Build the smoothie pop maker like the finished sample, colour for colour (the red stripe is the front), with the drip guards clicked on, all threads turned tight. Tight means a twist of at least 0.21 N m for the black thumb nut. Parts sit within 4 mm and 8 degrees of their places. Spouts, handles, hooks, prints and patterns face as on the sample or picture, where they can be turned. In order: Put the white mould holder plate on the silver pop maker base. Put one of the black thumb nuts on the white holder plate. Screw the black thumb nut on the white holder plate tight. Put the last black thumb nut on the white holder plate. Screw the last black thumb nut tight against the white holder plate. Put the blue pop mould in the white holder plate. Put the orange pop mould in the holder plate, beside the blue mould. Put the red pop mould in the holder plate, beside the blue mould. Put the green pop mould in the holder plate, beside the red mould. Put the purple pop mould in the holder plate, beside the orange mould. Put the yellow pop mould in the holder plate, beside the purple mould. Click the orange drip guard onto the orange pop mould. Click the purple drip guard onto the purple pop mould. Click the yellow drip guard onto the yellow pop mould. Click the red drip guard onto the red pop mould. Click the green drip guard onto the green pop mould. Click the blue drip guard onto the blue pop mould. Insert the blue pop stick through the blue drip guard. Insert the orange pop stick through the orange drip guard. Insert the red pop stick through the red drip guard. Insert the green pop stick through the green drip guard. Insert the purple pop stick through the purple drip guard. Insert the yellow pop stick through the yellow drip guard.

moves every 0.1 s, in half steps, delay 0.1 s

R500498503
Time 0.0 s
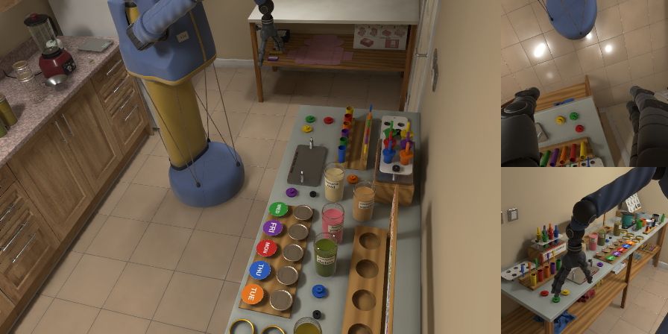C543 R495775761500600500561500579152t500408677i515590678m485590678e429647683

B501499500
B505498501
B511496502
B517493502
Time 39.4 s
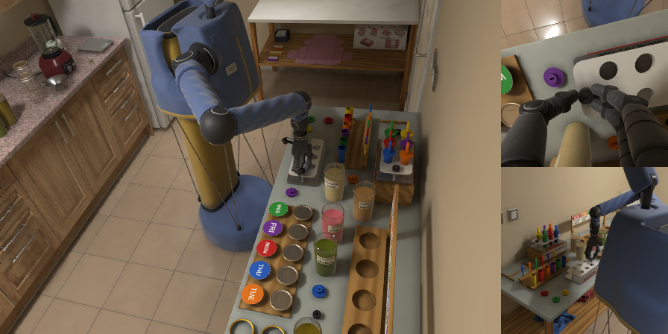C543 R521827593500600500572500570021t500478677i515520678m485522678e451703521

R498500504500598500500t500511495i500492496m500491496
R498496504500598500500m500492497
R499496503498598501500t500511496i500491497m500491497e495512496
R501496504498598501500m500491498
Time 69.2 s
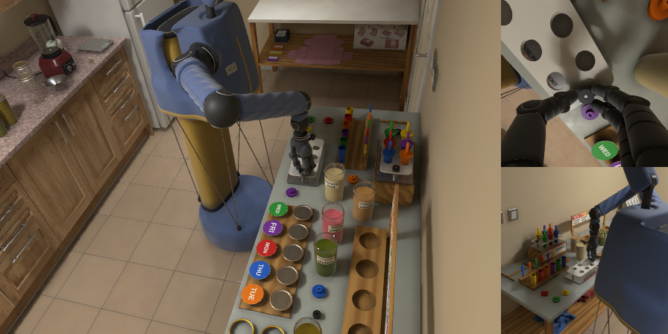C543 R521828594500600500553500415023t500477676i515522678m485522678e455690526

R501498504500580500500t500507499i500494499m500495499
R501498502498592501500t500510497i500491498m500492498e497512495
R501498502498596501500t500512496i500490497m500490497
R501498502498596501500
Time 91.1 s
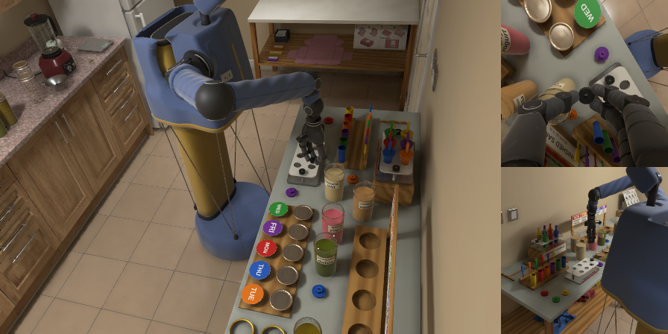C543 R533799583500600499442500581018t500480676i515521678m485520678e457674517

R510504612502470499500i500486495m500490497e574494539
R510506612503470501500e580494548
R511504613501470502500e581496550
R510506612500470500500e580500552
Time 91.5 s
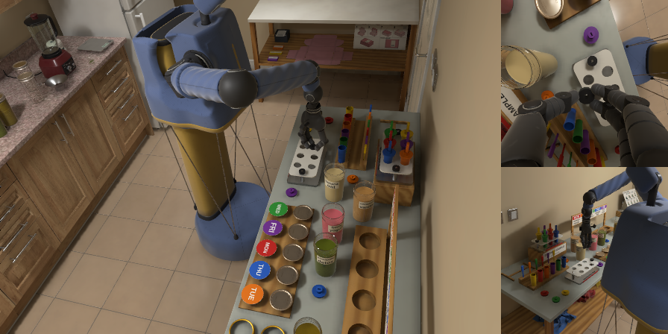C543 R536800606499600500425500567018t500480676i515521678m485520678e475672528

R510506612502472499500e577498556
R510504612502472499500
R507508610502470499500
R507514610502470499500
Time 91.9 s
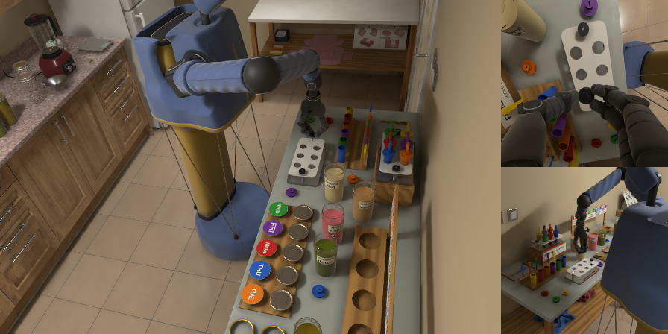C543 R538803633500600500411500546018t500480676i515521678m485520678e493671543

R509524605500472500500e578516573
R511538598500472500500e576522573
R508548582502474499500e563532559
R503554556502480499500
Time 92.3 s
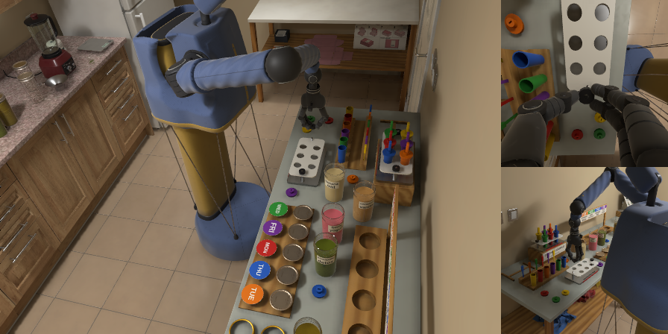C543 R540812651500600500404500528018t500480676i515521678m485520678e510675559

R500548529502486499500
R499536512502492499500
R500518504
R499506503
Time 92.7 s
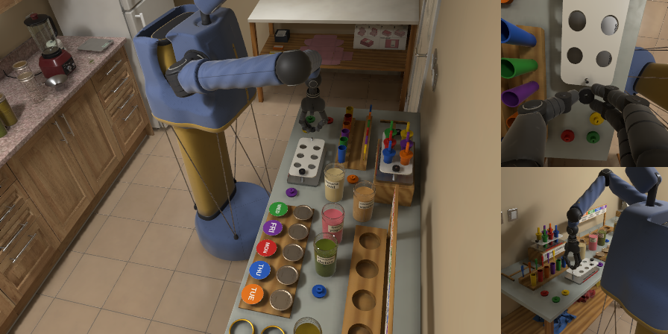C543 R540819653500600500403500524018t500480676i515521678m485520678e514681562

hold
R499498503
hold
hold
R499498503
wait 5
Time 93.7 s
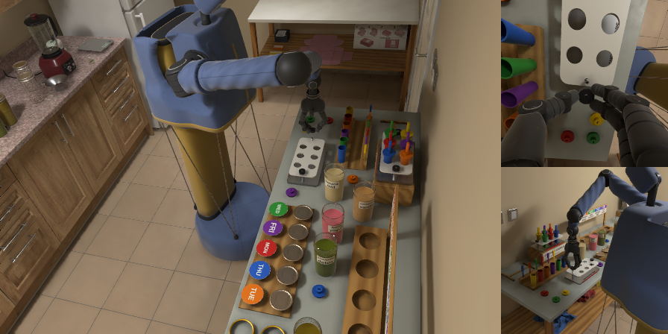C543 R540819653500600500403500524018t500480676i515521678m485520678e514681561

R499500503
hold
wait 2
R499500498
R497506493
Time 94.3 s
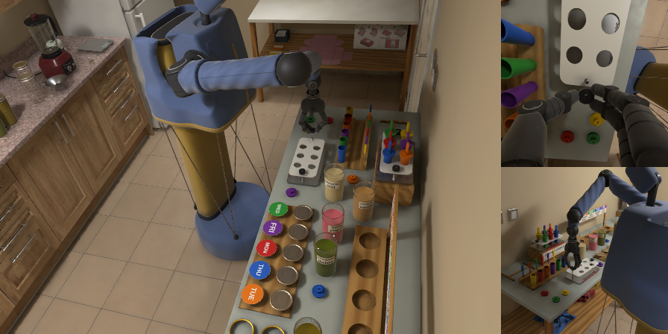C543 R540819653500600500403500524018t500480676i515521678m485520678e514682561

R493514488500498500500
R492518486
R495518489
R496514495
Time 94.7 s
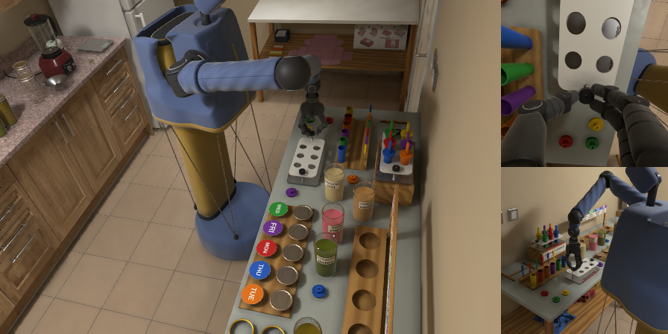C543 R539823650500600501403500523018t500480676i515521678m485520678e513685559

R498506501
hold
hold
hold
hold
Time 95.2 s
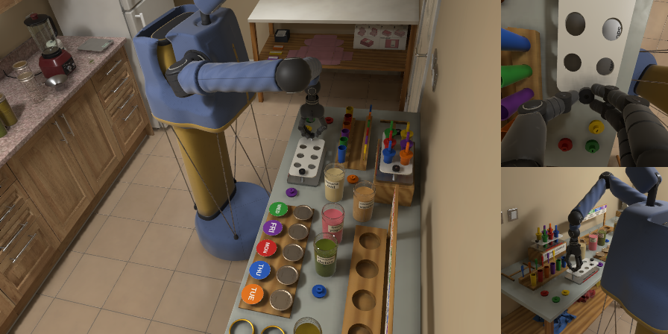C543 R539824650500600501403500523018t500480676i515521678m485520678e514685558

R499500503
R499504503
R499508503
R499508503
R499508503
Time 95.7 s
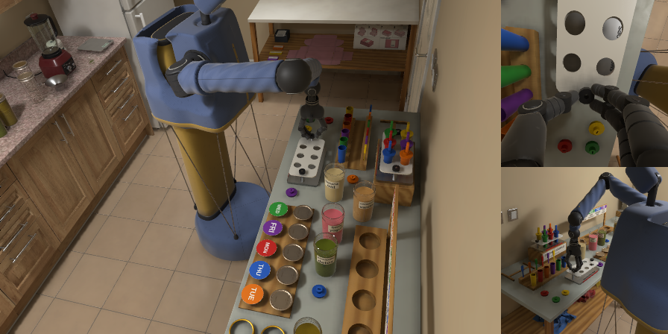C543 R539826650500600501403500523018t500480676i515521678m485520678e514687558

R499508503
R499508503
R499508503
R499510503
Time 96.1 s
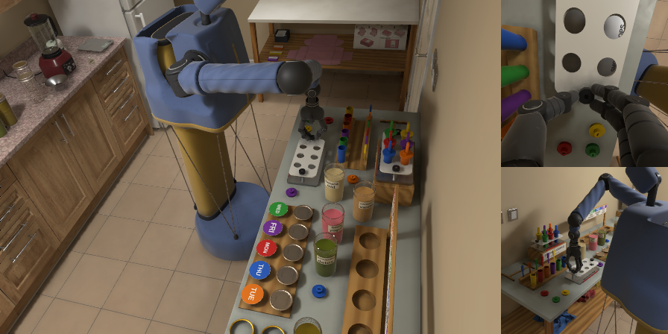C543 R539828650500600501403500523018t500480676i515520678m485520678e515689559

R499498503
hold
hold
hold
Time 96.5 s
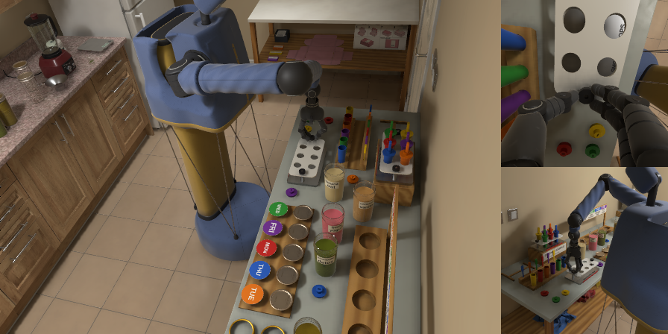C543 R539827650500600501403500523018t500479676i515520678m485520678e515689559

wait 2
R499498503500506500500
R499498503498530501500t500513496m500491498
R498498501498558501500
R498500501499580498500t500512496i500487495m500492498e496520486
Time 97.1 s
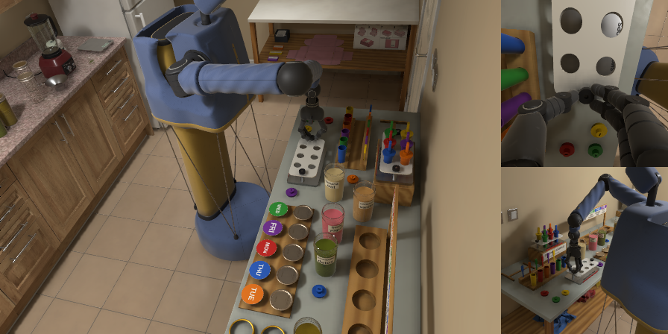C543 R539827650499600500407499537018t500479677i515520678m485520678e515690558

R498500501499594498500i500488495
R498500501498600501500
R498500501498600501500t500512496m500493498e498524486
R496500502500598500500
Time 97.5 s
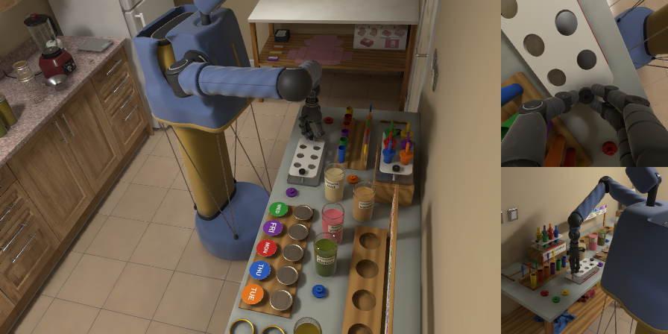C543 R538827649500600500459500591018t500479677i515520678m485520678e514695555

R496500502500598500500e496520491
R496500502498600501500
R497500503498600501500
R497500503500600500500e496524491
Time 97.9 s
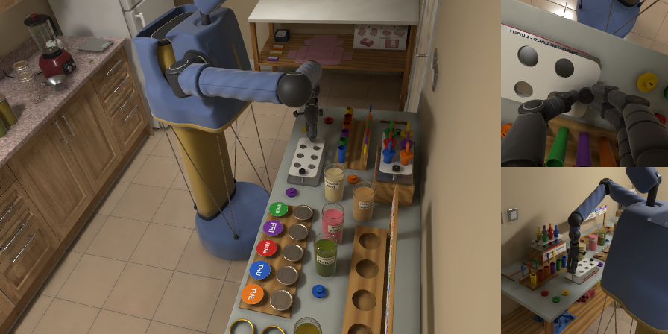C543 R538827649500600500530500595018t500479677i515520678m485520678e514699554

R497500503500600500500
R498500505498598501500
R498500505498598501500e500522491
R498500505500592500500
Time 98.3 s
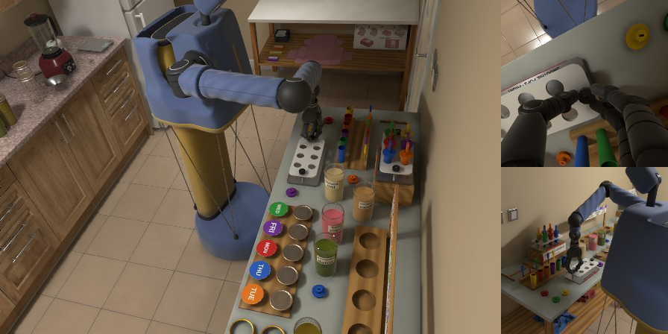C543 R537828650499600500586500551018t500479677i515520677m485520678e514703552

R498500505499578498500i500489497e499496498
R500500504499556498500e500466511
R500498504500528500500
hold
